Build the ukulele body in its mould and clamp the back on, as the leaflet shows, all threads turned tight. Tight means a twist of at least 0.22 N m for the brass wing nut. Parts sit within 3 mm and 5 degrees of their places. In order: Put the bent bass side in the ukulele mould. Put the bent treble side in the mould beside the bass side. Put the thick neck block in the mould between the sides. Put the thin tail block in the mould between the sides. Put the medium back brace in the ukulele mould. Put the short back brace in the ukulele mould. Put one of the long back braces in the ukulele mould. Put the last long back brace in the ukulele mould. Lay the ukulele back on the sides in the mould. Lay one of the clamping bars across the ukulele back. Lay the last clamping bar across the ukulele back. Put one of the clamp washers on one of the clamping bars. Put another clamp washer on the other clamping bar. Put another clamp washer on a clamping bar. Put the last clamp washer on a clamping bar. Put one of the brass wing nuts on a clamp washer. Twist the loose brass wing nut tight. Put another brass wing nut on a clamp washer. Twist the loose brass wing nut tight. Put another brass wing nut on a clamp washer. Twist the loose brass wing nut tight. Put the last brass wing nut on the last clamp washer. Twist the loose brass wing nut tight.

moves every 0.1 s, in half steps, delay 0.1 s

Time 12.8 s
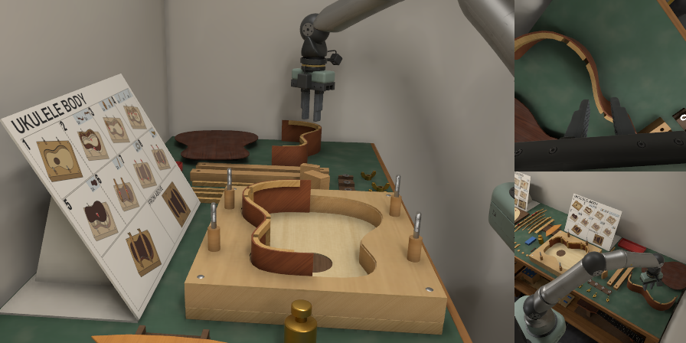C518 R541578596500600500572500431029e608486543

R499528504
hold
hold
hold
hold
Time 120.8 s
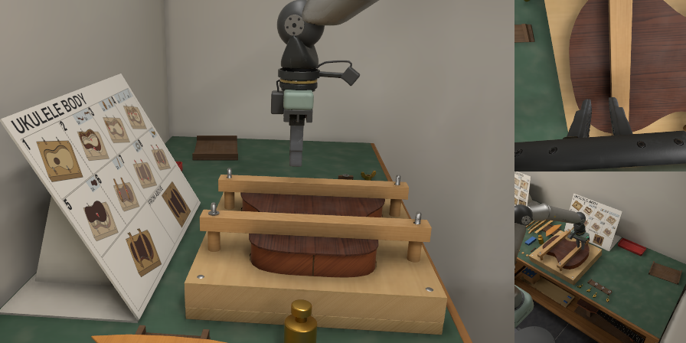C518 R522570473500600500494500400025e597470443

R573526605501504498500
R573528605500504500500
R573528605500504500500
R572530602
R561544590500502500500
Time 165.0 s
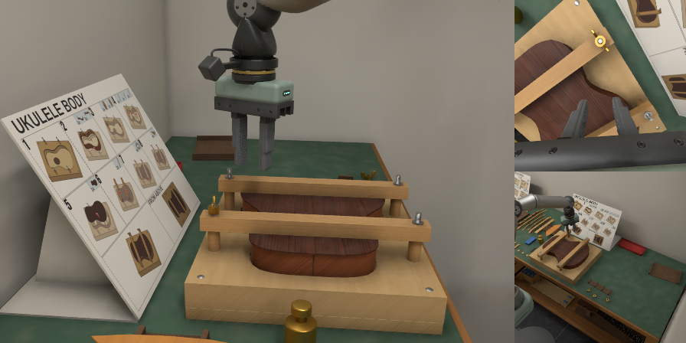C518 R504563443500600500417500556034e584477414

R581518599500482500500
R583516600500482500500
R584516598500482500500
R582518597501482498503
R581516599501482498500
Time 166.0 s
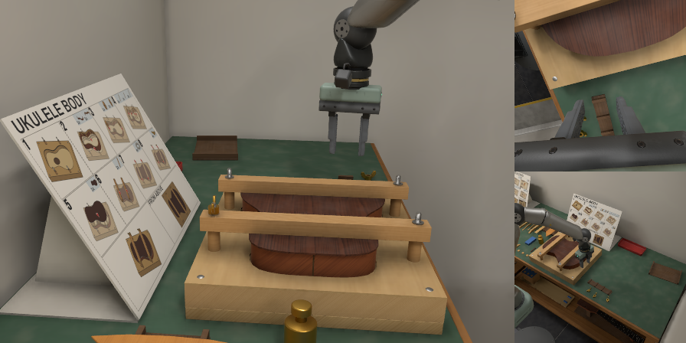C518 R549572497500600500403500524044e600467437

R582518597501482498500
R581522595503484499503
R569536585502486501500
R556552569500488500500
R533558539500492500500
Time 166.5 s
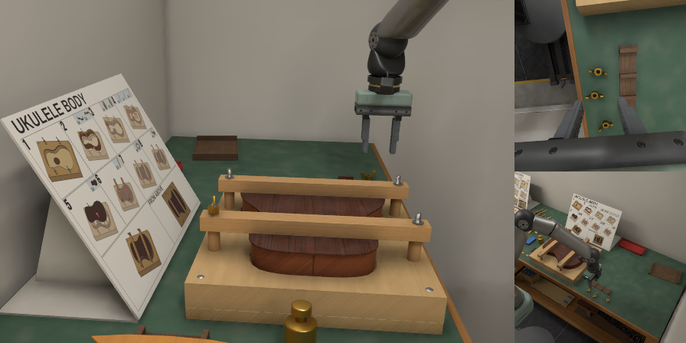C518 R570580522500600500400500509047e601470452

R510550512
R500528500
hold
hold
hold
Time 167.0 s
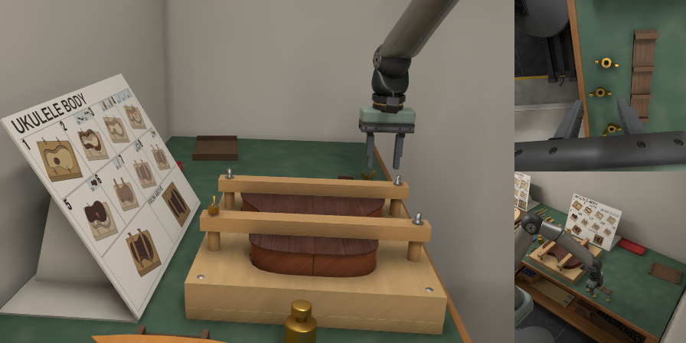C518 R573589526500600500400500507047e598474459

hold
R500512500
R500526500
R500540500501502498500
R500546500501504498500
R500542500
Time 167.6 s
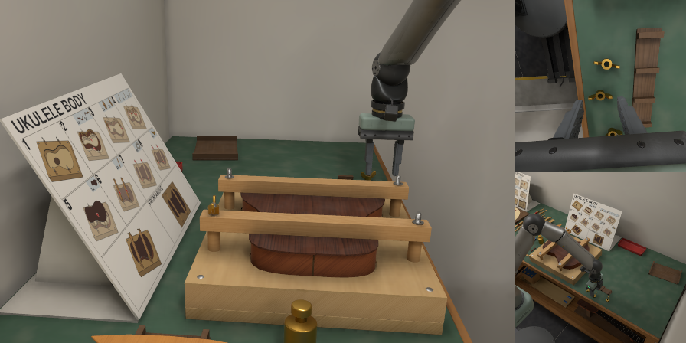C518 R573594526500600500400500507047e596476461

R500530500
R500516500
R498506499500500500460
R500500500500500500460
R500498500500500500460
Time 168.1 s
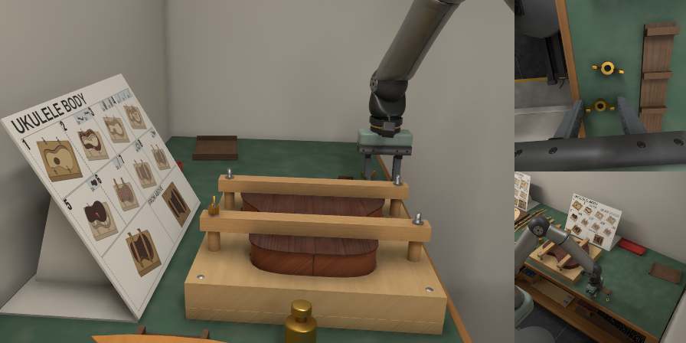C518 R573601526501600500400501509043e593479464

R500500500499500502490
R500500500500500500490
R499500502500500500490
hold
hold
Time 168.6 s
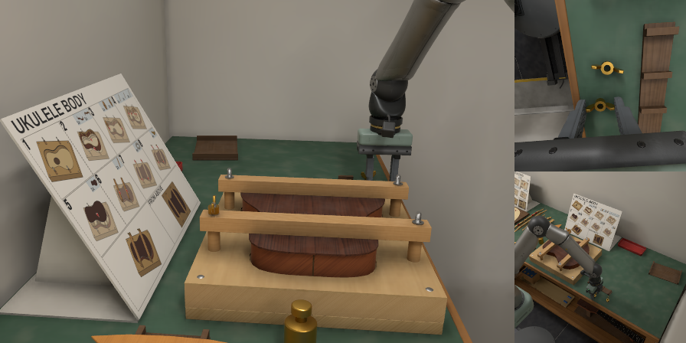C518 R573601526501600500400501509039e593479464

hold
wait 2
R500480500
R500456500
R497428497500498500500
R487410489500492500500
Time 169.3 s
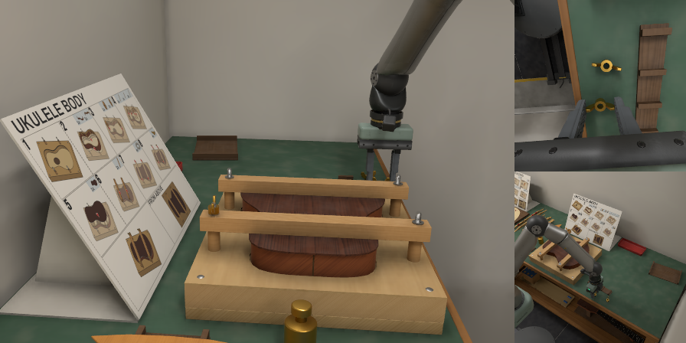C518 R573596526500600500400500509039e595477462

R463410472500472500500
R439426452500454500500
R418452439501440498500
R410472431499432497500
R404482429498430499500
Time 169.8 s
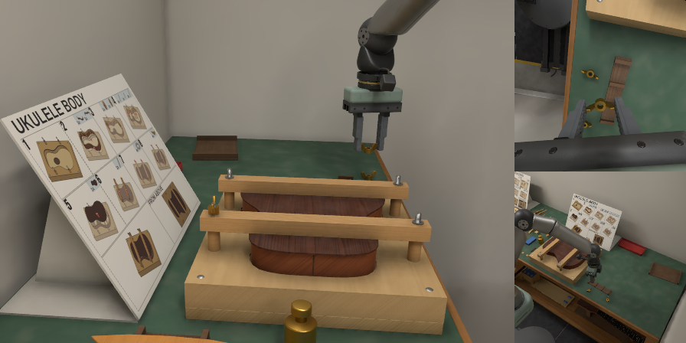C518 R560576516500600501403500476039e601469451

R404482429499430502500
R404480429499430502500
R406480430500432500500
R406482430500432500500
R404482429500430500500
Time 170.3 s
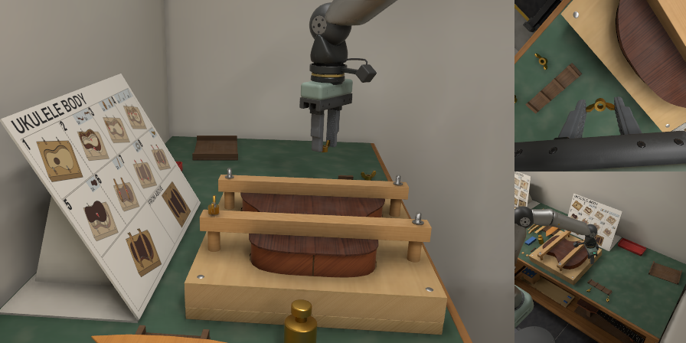C518 R534570497500600501439501421039e597470446

R406482430500430500500
R407482428499430502500
R407480428499430502500
R406482430500432500500
R409488433500436500500
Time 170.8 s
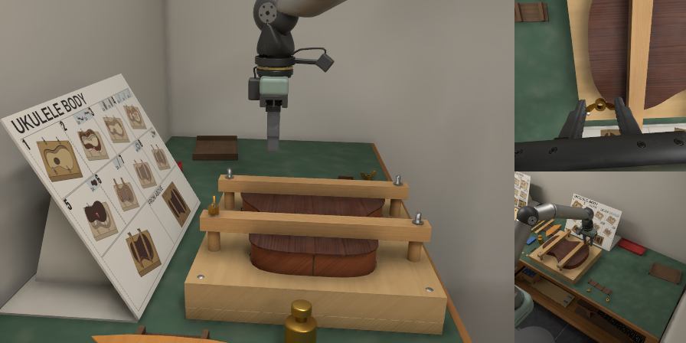C518 R508565477500600501502501400039e587476443

R421496442500442500500
R452516463499464502500e465530492
R482532485499486502500
R496524499
hold
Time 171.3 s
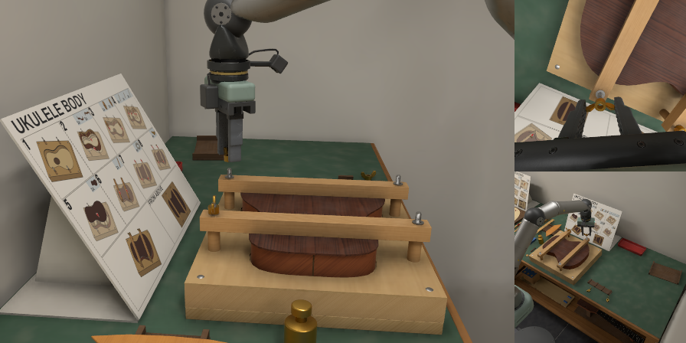C518 R491567465500600500542501409039e576485442

hold
hold
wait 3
R502502501
R502506501
R502508501
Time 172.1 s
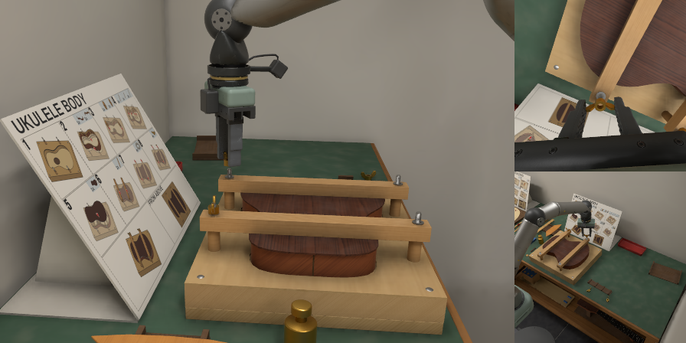C518 R491568465499600500542501409039e576485442

R502510501
R500510500
R500512500
R500512500
R500510500
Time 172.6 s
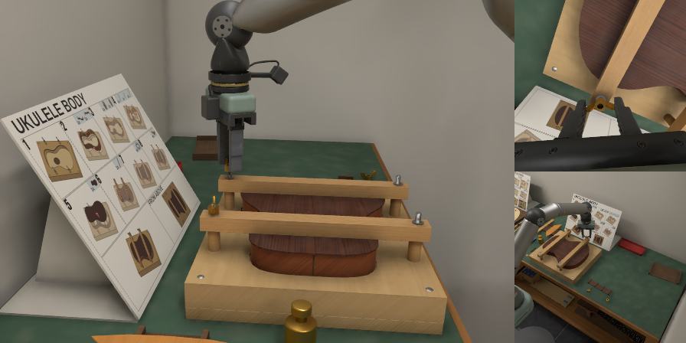C518 R492571465499600500542501409039e576486442

R500508500
hold
hold
R500504500500544500500
R500504500500588500500
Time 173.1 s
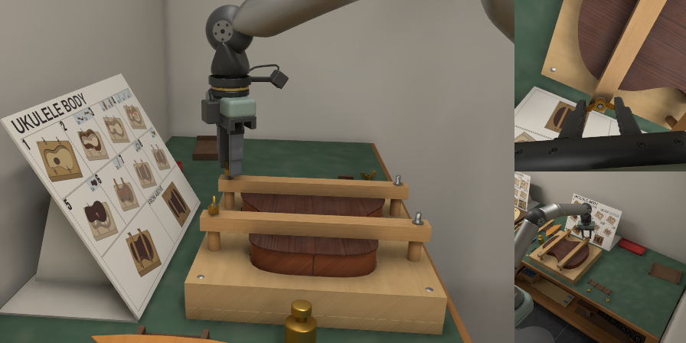C518 R492572465499600500538501408039e575486442

R500504500500602500500
R500502500500596500500
R500502500500560500500
R500502500500522500513
hold
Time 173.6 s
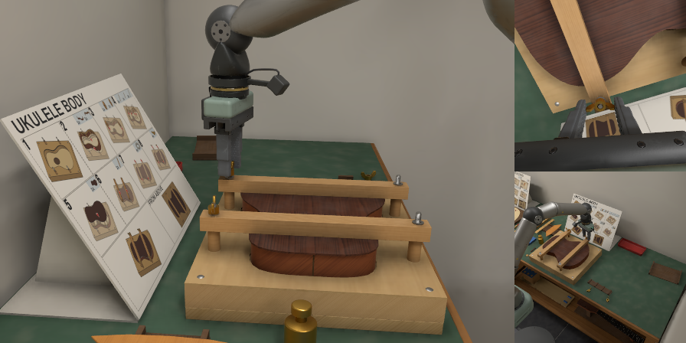C518 R492572465500600501466500406041e574487437

R500502500
hold
hold
R493496502498500499500
R485492505
R480492508
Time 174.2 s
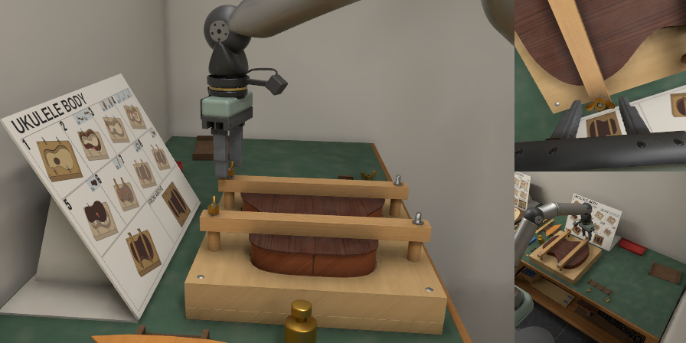C518 R491572465500600500466500406052e573487437

R484492509
R491496524
R501498543
R510500548
R517500540
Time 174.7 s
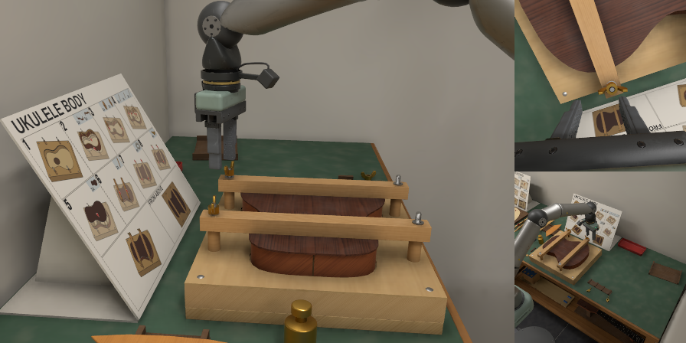C518 R489570472500600500466500406052e571491441

R529500519
R542500502
R545500487
R540500476
R518498462
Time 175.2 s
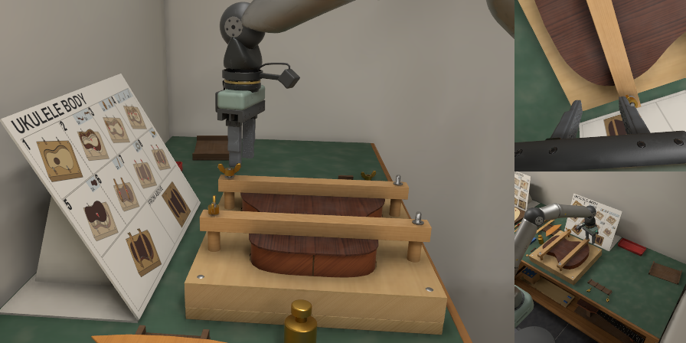C518 R498571474499600500465500406052e577485442

R492500459
R470502470
R457502489
R452502508
R459502526
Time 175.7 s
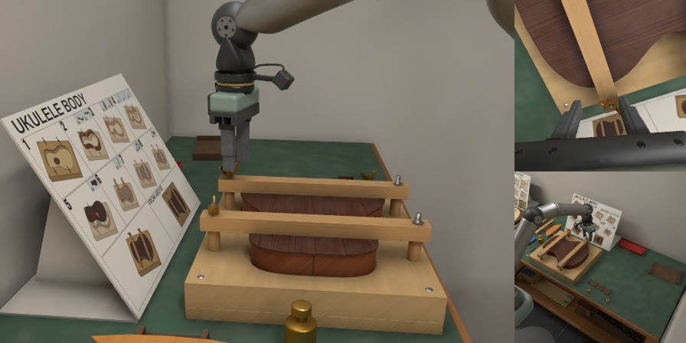C518 R493571468500600500466500406052e575485439

R482500538
R508500541
R530500528500500500500
R543500511
R546500491
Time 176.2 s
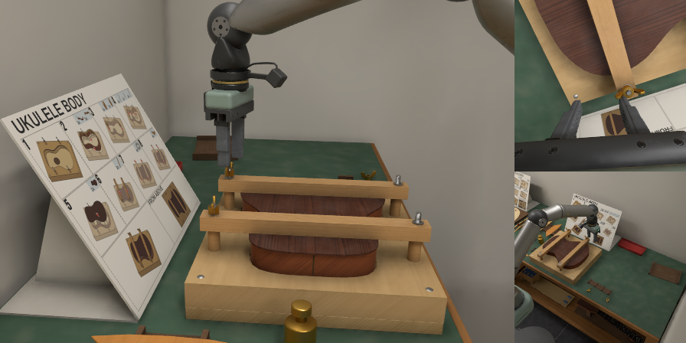C518 R493571476500600499466499406052e573489443

R542500477
R520498463
R492500457
R470502470
R457502489
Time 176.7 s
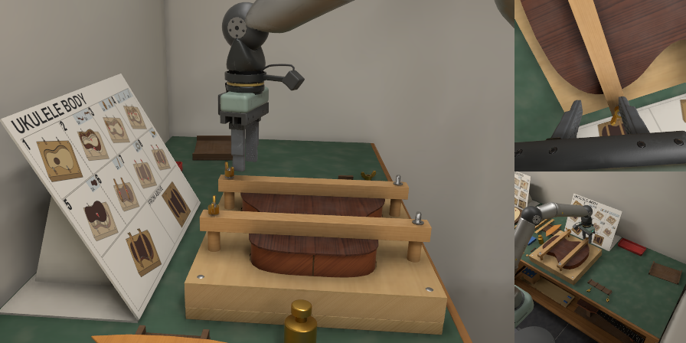C518 R498571469500600500465500406051e578483439

R452502508
R459502526
R482500538
R507500541
R528500527
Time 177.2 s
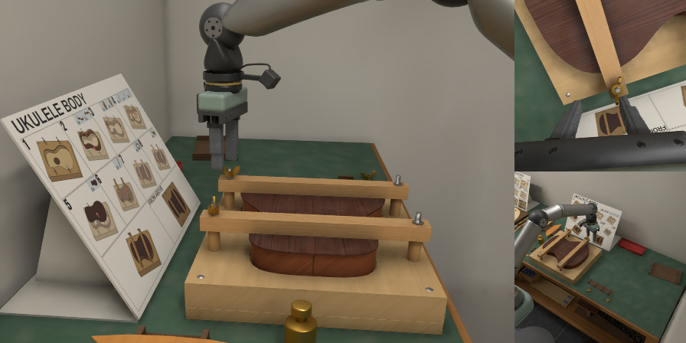C518 R489571473501600499466499406053e571491442

R543500511
R546500489
R543500475
R521500461
R492500457
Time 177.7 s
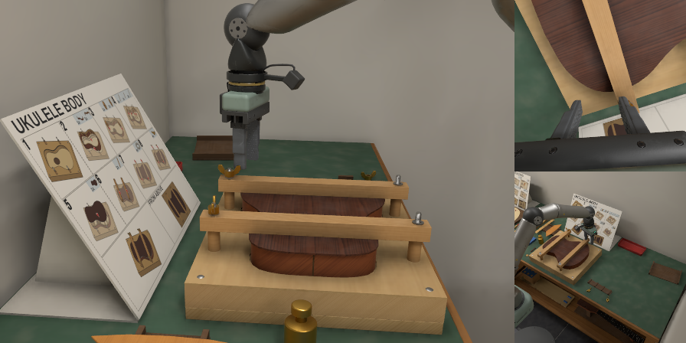C518 R499571473500600500465500406051e578483441

R470502470
R457500489
R455502507
R460502516
R482502502
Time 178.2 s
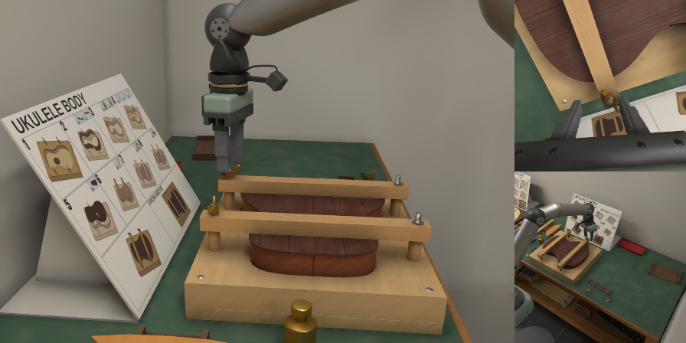C518 R491571469501600500466500406052e573488440

R502502484500500500484
R512500472
R513502475500500500471
R507500486
hold
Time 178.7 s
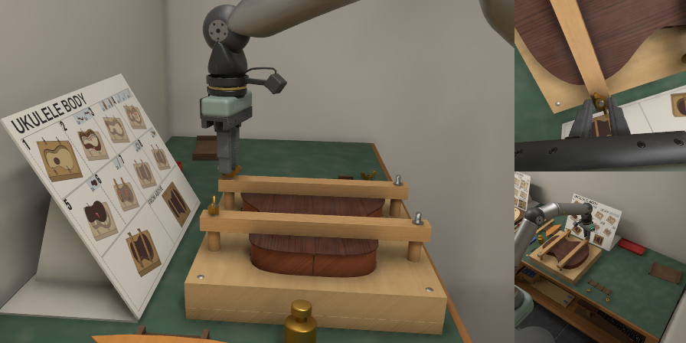C518 R491572465500600500466500406021e573488438

hold
hold
R500502500500540500500
R500502500500580500500
R500500500500594500500
R500500500500594500500
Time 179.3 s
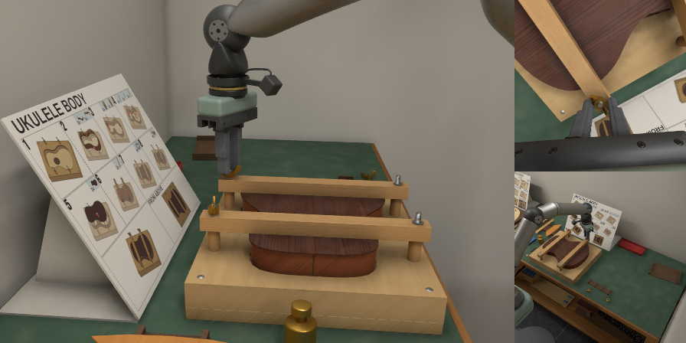C518 R491572465500600499440500420021e573488436

R500500500500594500497e494504470
R500500500500594500509
R501500498502594501500
R500500500500594500500
R500500500500594500500
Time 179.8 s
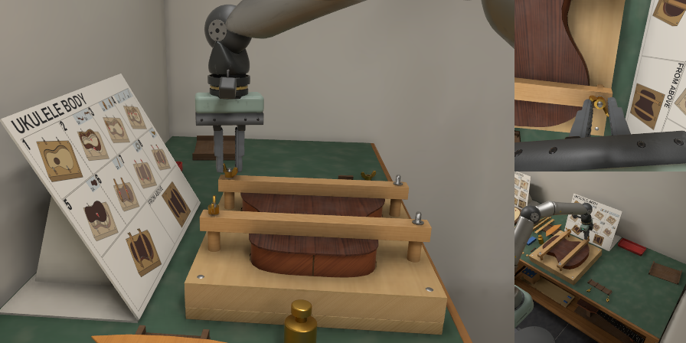C518 R491572465500600500400500498021e571489429

R500500500500594500500
R500500500500596500500
R498500499500596500500
R498500499500596500500
R498500499502592501500
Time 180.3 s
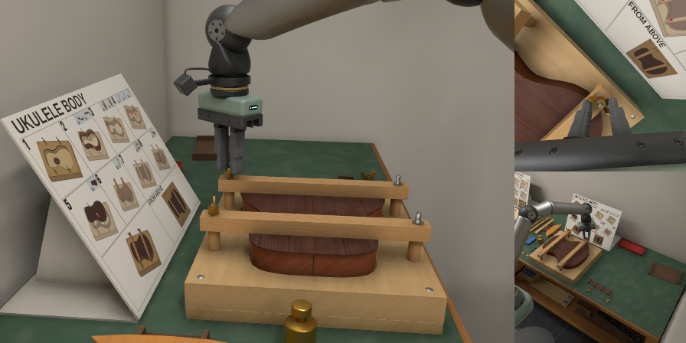C518 R492572465499600499436500577024e569491424

R500500500502570501505
R500500500500468500500
hold
R502500501498482499490
R499500497498500499505
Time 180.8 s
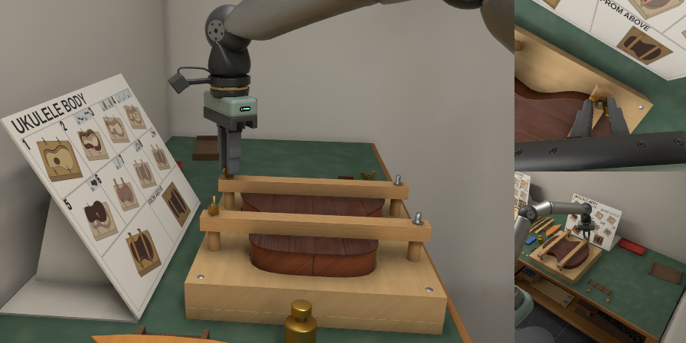C518 R492572465499600500451500587020e569491423

hold
R500500500500502500517
hold
hold
hold
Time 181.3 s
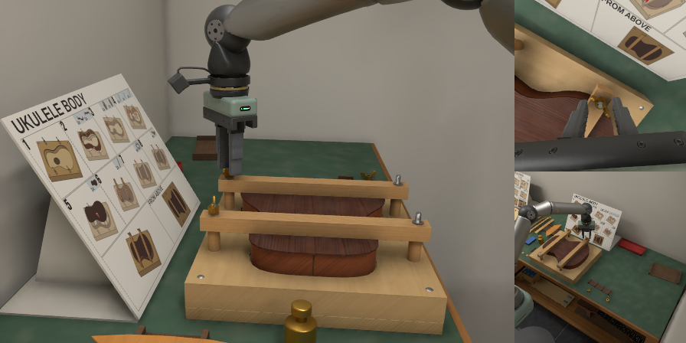C518 R492572465500600499451501587034e569492423

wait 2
R500480500
R503458503500498500500
R523448523500488500500
R546454549500476500500
R568478571500466500500
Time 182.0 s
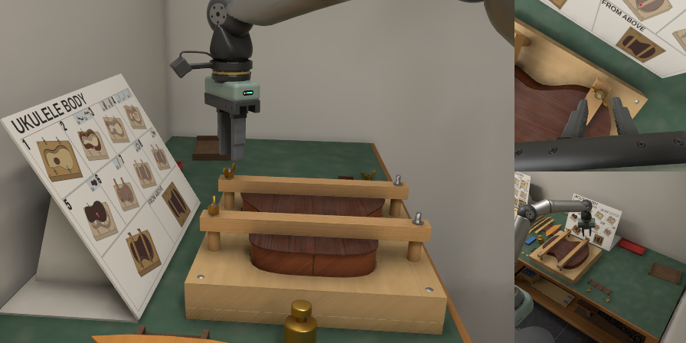C518 R493565467500600500448500585034e571488424

R581506582500460500503
R585520588500458500500
R587520589500456500500
R585520588500456500500
R585518590500456500503
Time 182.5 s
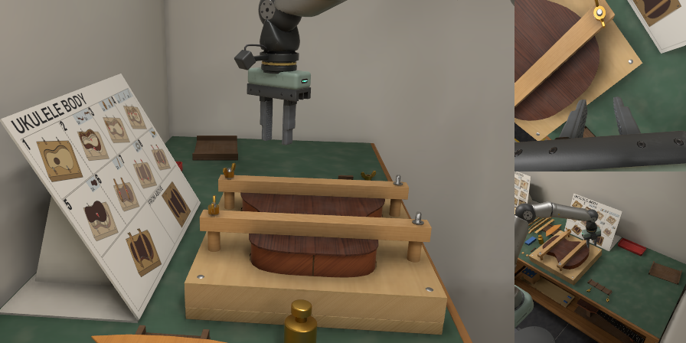C518 R515565489499600499420500560037e582479434

R585518590501456498500
R587520589501458498500
R585520588500458500500
R585520588500456500504
R587520589500456500500
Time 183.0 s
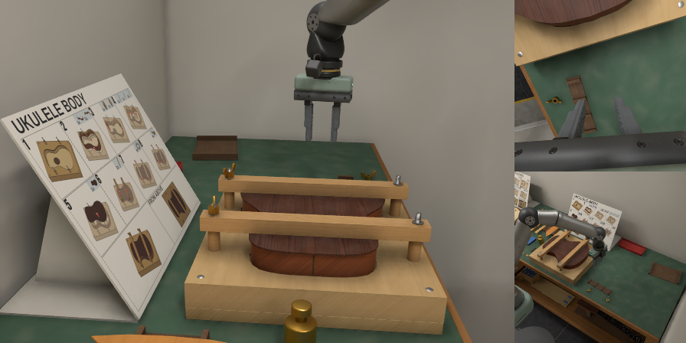C518 R539570514500600499403500523040e589475448

R587520589500456500500
R585518590500456500500
R581522587502458501503
R573540575502464501500
R557556559500472500500
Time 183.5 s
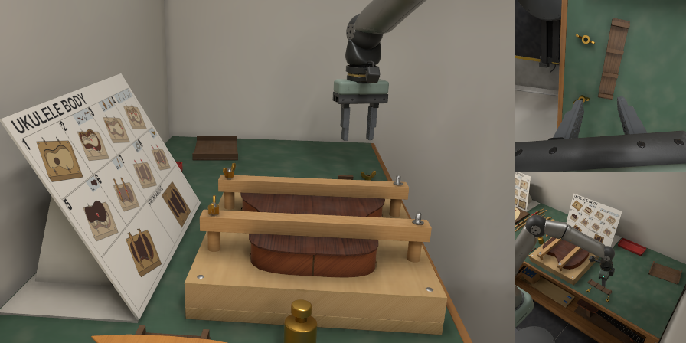C518 R562576538500600500402500482047e596477464

R531558532501484498500
R509548510
R498526499
R500508500500500500500
hold
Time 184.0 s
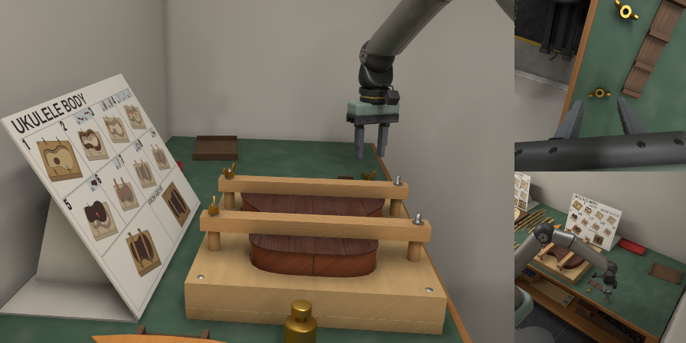C518 R570589546500600500405500469047e596483473

hold
hold
R500512500
R500526500
R500540500
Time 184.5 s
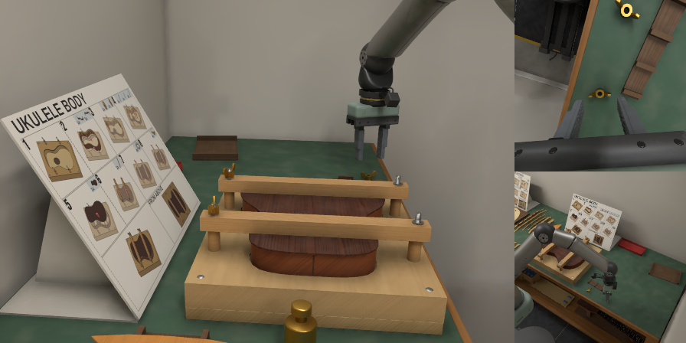C518 R570590546500600500405500469047e596483474

R500546500
R500542500
R500530500
R500516500
R500506500500500500460
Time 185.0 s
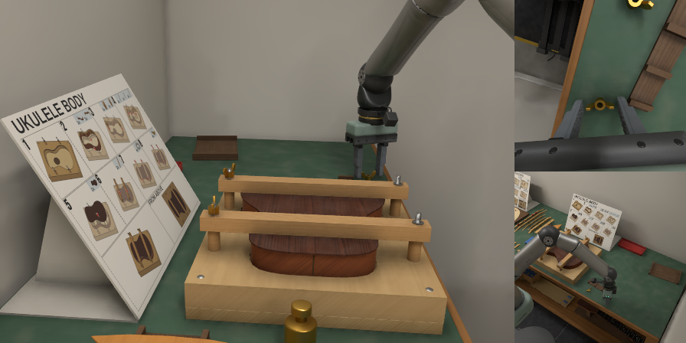C518 R570601546500600500405500469047e594488477

R500500500500500500460
R500500500500500500460
R499500502500500500490
R500498500500500500490
R500498500500500500490
hold
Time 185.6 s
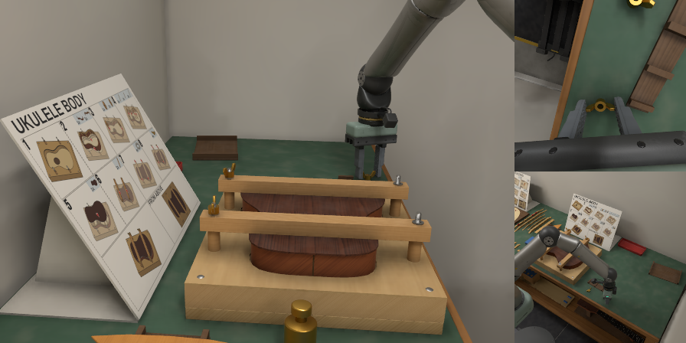C518 R570601546500600500405500469039e594488478

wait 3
R500480500
R500456500
R498426493500498500500e513466469
R499406480500490500500e521454454
R497408448500474500500
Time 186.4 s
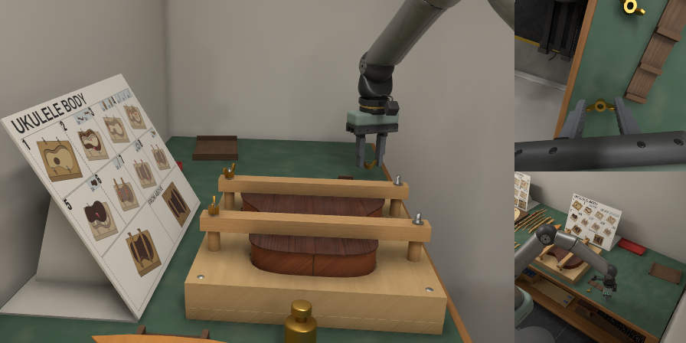C518 R570591546500600500405500468039e596484474

R494428415500460500500
R490454392500448500500
R490472381498442499500
R490480380498440499500
R489480377498440499500
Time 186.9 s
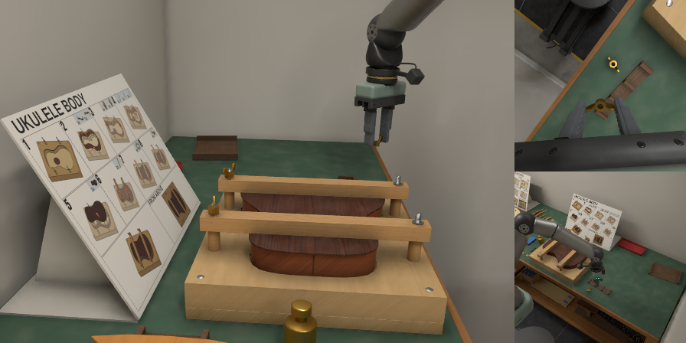C518 R568574522499600500425500434039e607468455

R489480377498440499500
R488480379501440498500
R488480379500440500500
R491480378498440499500
R490480380498440499500
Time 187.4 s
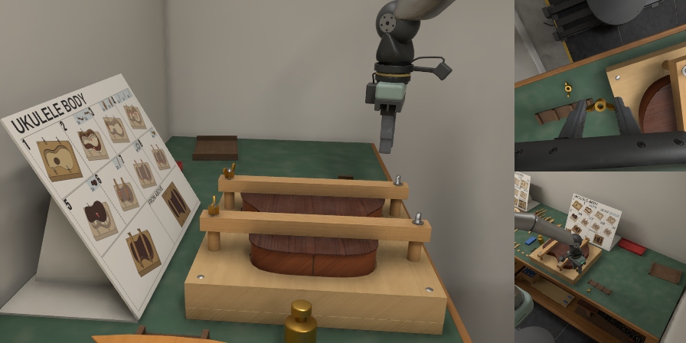C518 R565569489500600501473501404039e622459439

R488480379498440499500
R490480380498440499500
R490480380500440500500
R488478379500442500500
R489480377498442499500
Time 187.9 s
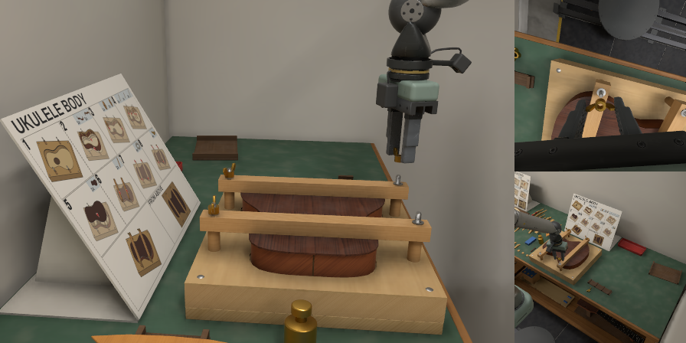C518 R562563455500600501530501405039e634456429

R488480379498440499500
R490484381498442499500
R491506395498450499500
R492530416498460499500
R495544454498476499500
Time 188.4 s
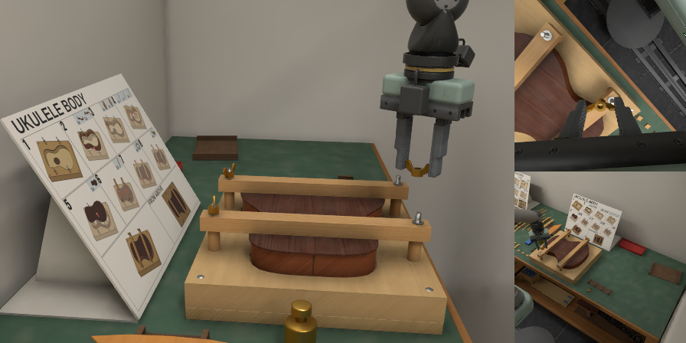C518 R560560423500600501575500434039e638456425

R499542485
R500526500
hold
R499500502
hold
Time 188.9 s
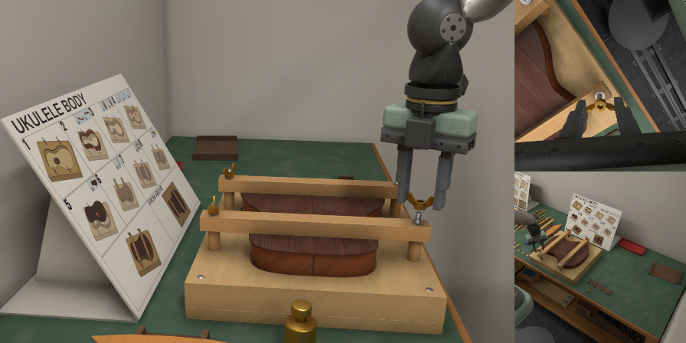C518 R559568417500600500582500443039e632456425

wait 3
R500502500
R499506502
R501510503
R501510503
R500510500
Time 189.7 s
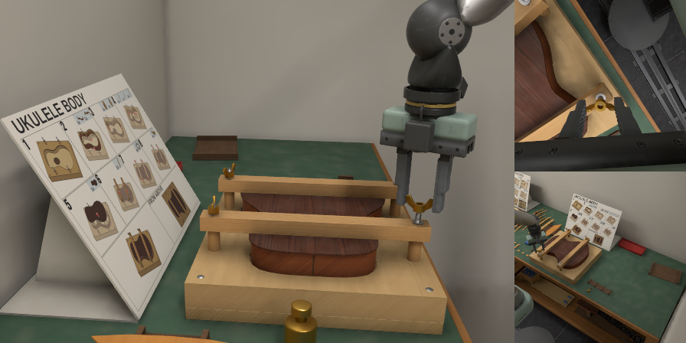C518 R559569418500600500582500442039e631456425

R500510500
R500512500
R500512500
R500508500
hold
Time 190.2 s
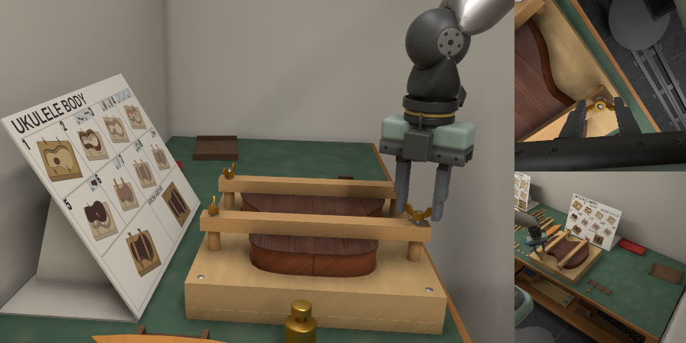C518 R559572417500600500582500442039e629457425

hold
R500502500500544500500
R500502500500586500500
R499502502500602500500
R499502502502596501500
